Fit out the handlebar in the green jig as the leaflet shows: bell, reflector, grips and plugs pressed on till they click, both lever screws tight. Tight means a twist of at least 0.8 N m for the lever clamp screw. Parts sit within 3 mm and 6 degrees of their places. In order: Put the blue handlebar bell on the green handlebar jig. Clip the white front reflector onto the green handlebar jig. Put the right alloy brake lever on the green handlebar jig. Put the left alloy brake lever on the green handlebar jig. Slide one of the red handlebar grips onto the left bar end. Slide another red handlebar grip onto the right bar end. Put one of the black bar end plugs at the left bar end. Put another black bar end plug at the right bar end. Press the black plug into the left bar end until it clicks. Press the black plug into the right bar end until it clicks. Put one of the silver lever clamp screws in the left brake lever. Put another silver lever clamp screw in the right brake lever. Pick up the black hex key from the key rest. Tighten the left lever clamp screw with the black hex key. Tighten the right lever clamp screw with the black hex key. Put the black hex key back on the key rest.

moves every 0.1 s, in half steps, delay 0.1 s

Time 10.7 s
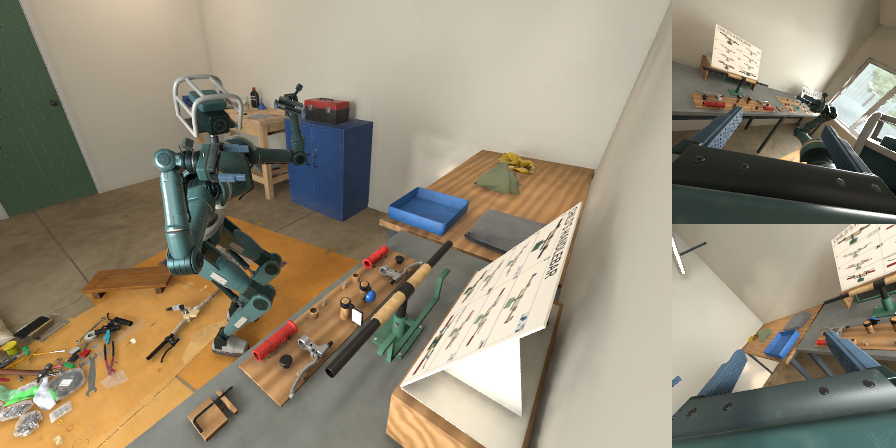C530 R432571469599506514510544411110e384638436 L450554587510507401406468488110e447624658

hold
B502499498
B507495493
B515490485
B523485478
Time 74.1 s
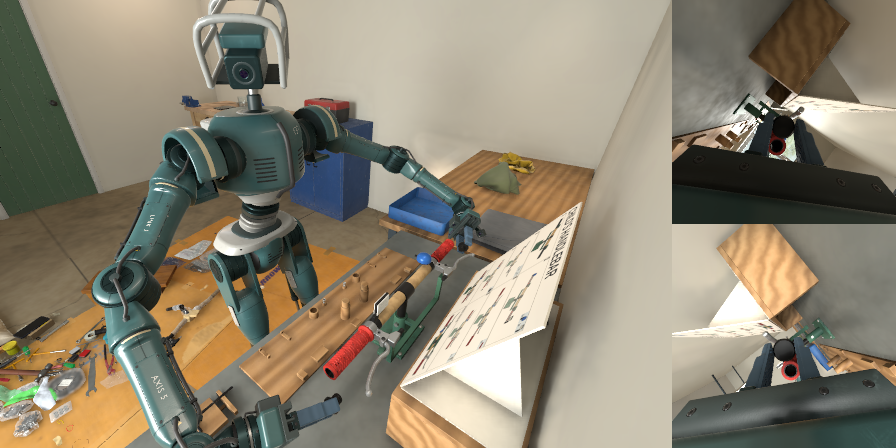C530 R498630322588518544468591527029e406591352 L598630442471518406533409473029e554587527

R481486519 L477488514500502500500
R475480526 L469482519
R476482527 L468482517
R485488524 L474488509
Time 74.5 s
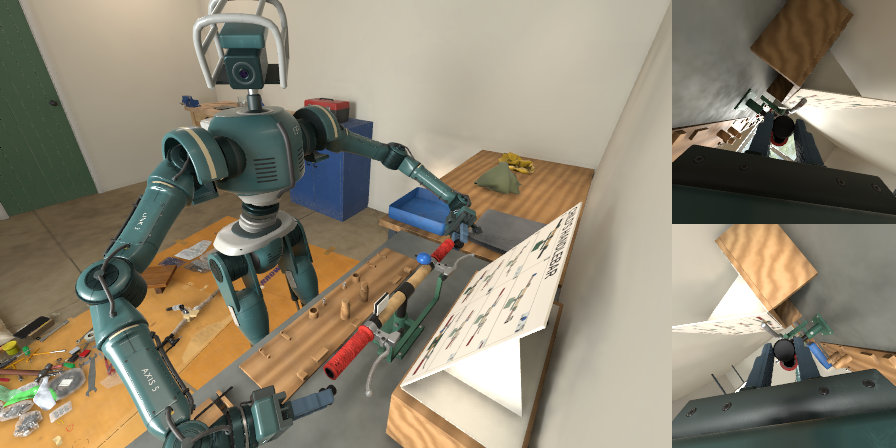C530 R495627326588518544468591527029e398589352 L594628445470518406532409473029e553585533

R496494520 L480494498
R506496517 L486498490
R509498514 L490498489
R510500511 L492500488
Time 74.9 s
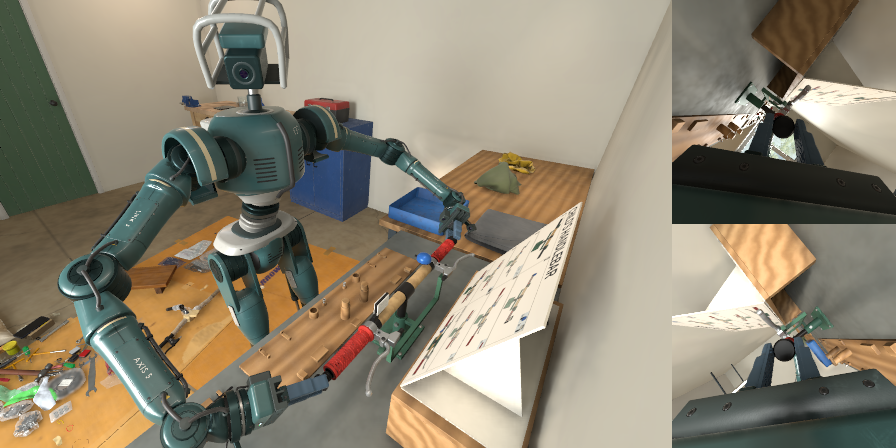C530 R494626330588518544468591527029e393588352 L589627445470518406532409473029e552583538

R510500511 L490500489
L493500492
R506500506
hold
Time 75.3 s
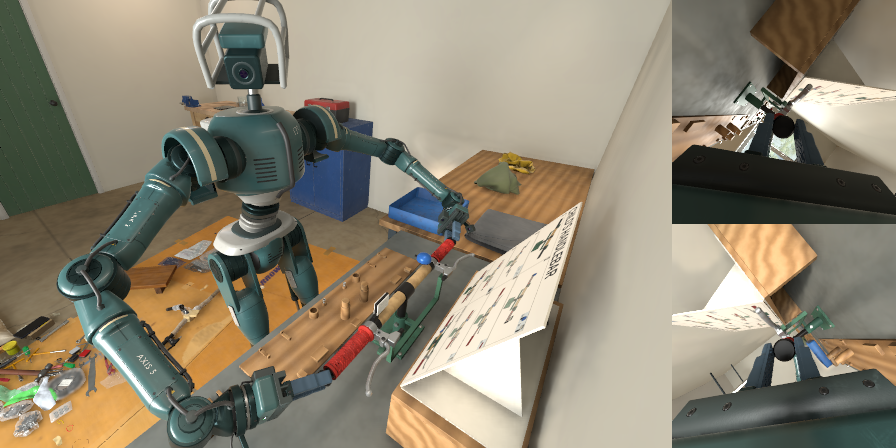C530 R495625332588518544468591527029e393588352 L588626444471518406532409473029e552583539

hold
R506500506 L493500492
R507500508502498499510 L492500488500502500510
R506500506502498499508 L492500490500502500508
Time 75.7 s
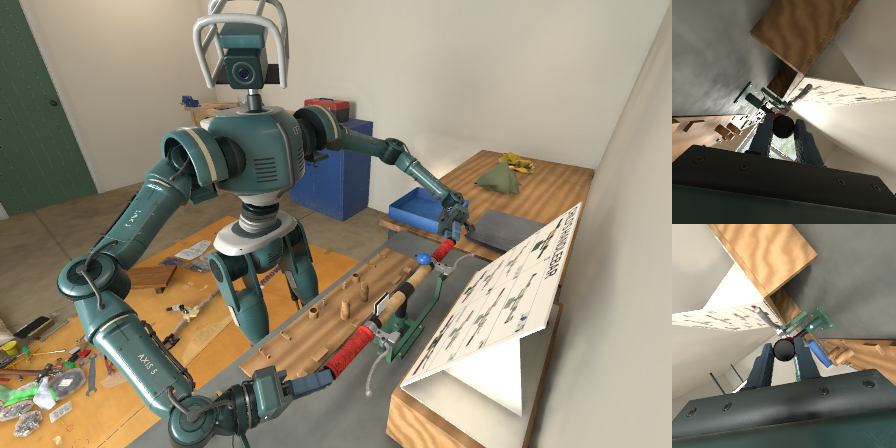C530 R495625332588518544468591527029e393588352 L588626443471518406532409473029e552583539

R503502501500500500500
hold
R497500499 L501500504
R492500488 L511500513
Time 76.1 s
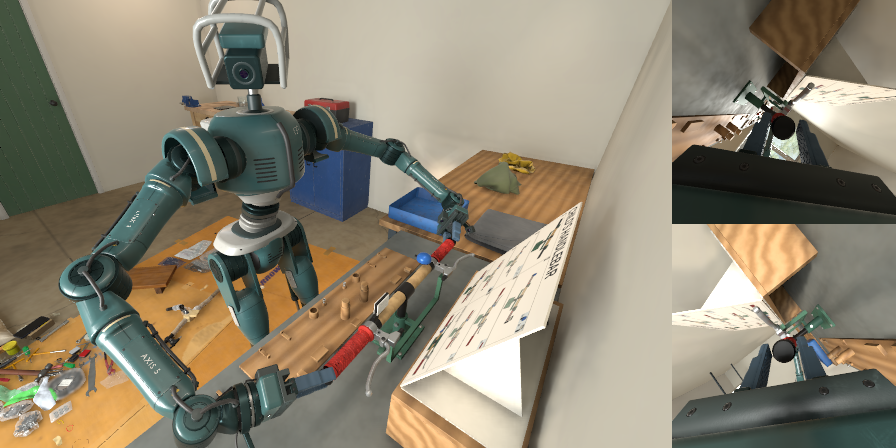C530 R496626333588518545468591527037e393588352 L586626442470518406532409473037e552583538

R484500478 L518500521
R485500482 L515500518
hold
hold
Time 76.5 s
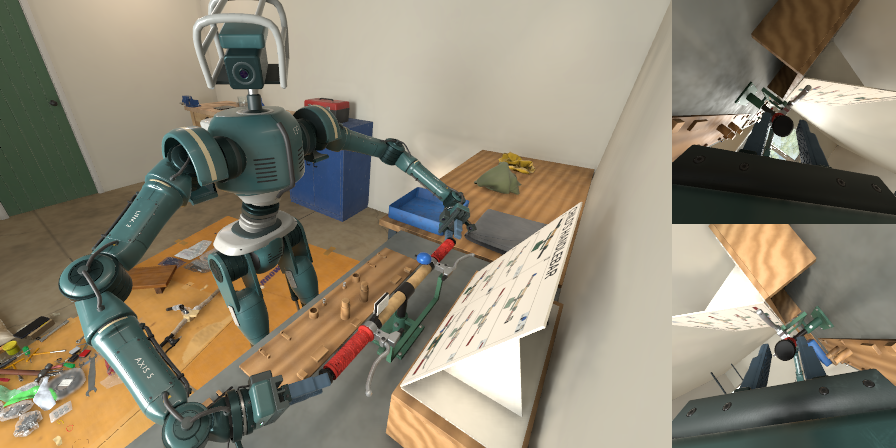C530 R494626330588518545468591527037e394588352 L589626445470518406532409473037e552583538

R502500499500500500472 L499500498500498500472
hold
L500500500500500500500
hold
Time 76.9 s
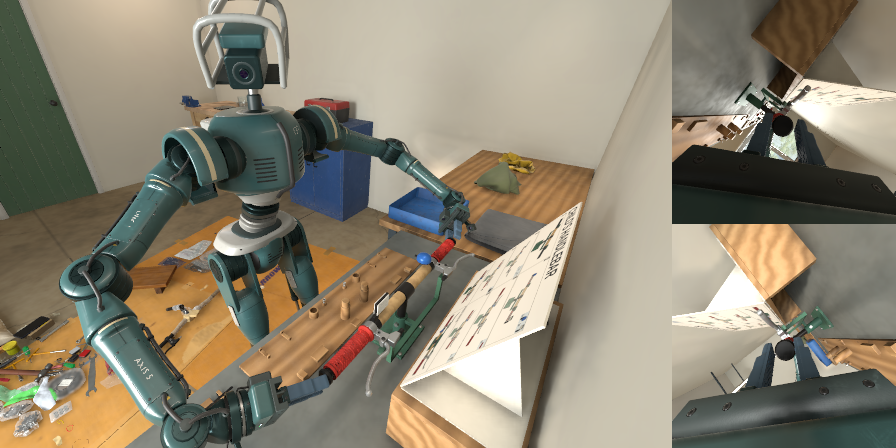C530 R494626330588518545468591527024e394588352 L589626445471518406532409473027e552583539

hold
hold
R501500502
R505500509 L495500493
